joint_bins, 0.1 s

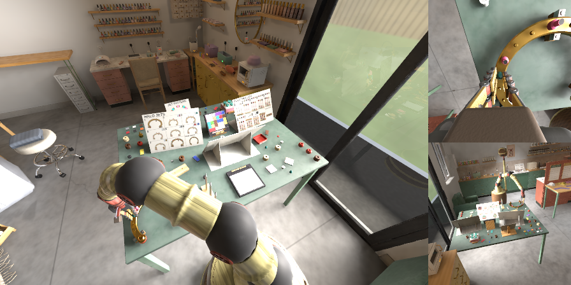R joints -42 34 31 75 0 39 49, 517 437 60, 1 1 -100, -12 -99 -1, 14. Torso joints 277. Base. Camera 54 166 949, 64 -29 -72, -41 -91 1

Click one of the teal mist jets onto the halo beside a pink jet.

128 128 128 128 128 128 128 53 128 128 128 128
